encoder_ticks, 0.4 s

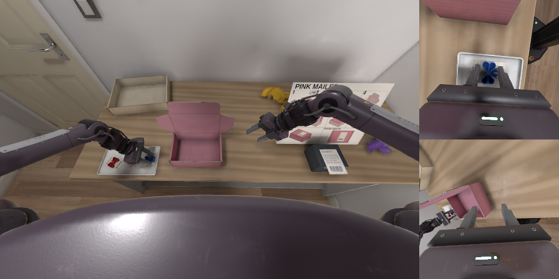R joints 57 70 -69 113 -59 4 148, 447 -191 1022, 13 50 -86, -31 -80 -51, 55. L joints 56 69 -90 92 -50 10 19, 404 302 868, 0 -40 -92, -100 0 0, 39. Torso joints 858. Base. Head 0 60. Camera 122 0 1552, 50 0 -87, 0 -100 0
2700,2844,1259,3330,1374,2099,3737,55,2682,2832,1019,3096,1484,2157,2268,39,858,0,0,2048,2049,2730

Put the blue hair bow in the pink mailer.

2700,2844,1259,3330,1374,2099,3738,55,2682,2831,1019,3094,1482,2158,2268,35,858,0,0,2048,2049,2730
